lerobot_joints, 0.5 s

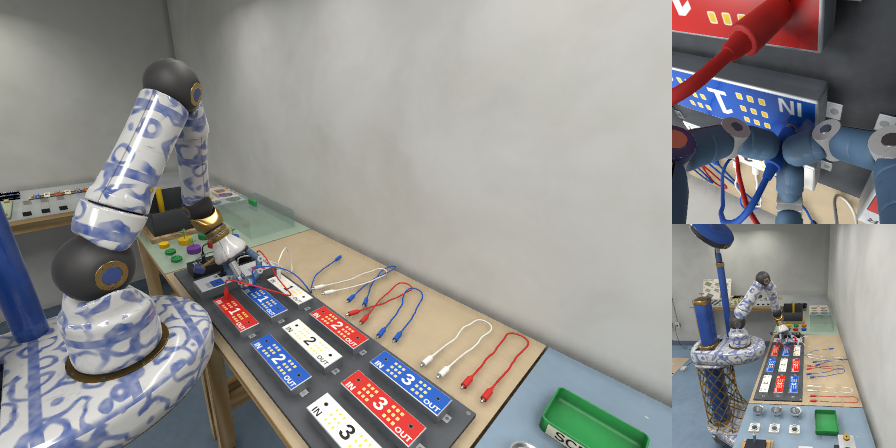R joints -16 30 30 133 -69 51 44, 384 119 49, 32 -42 -85, 55 81 -19, 8, tips 0 -12 133, 8 4 129, -10 11 133. Torso joints 569. Base. Camera 42 -607 538, 62 69 -37, 75 -66 1
{"j1.pos": -15.6, "j2.pos": 30.3, "j3.pos": 30.2, "j4.pos": 133.0, "j5.pos": -69.0, "j6.pos": 51.1, "j7.pos": 44.0, "grip.pos": 5, "thumb_x.pos": 0.0, "thumb_y.pos": -12.2, "thumb_z.pos": 132.9, "index_x.pos": 8.0, "index_y.pos": 3.5, "index_z.pos": 129.2, "middle_x.pos": -10.2, "middle_y.pos": 10.6, "middle_z.pos": 133.0, "t1.pos": 568.9, "forward.pos": 0.0, "left.pos": 0.0, "turn_left.pos": 0.0}

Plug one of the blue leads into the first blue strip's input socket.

{"j1.pos": 20.1, "j2.pos": 27.2, "j3.pos": 46.5, "j4.pos": 128.2, "j5.pos": -33.8, "j6.pos": 37.9, "j7.pos": -5.8, "grip.pos": 9, "thumb_x.pos": 0.0, "thumb_y.pos": -11.8, "thumb_z.pos": 132.2, "index_x.pos": 10.3, "index_y.pos": 6.4, "index_z.pos": 132.1, "middle_x.pos": -11.0, "middle_y.pos": 6.3, "middle_z.pos": 132.3, "t1.pos": 569.5, "forward.pos": 0.0, "left.pos": 0.0, "turn_left.pos": 0.0}
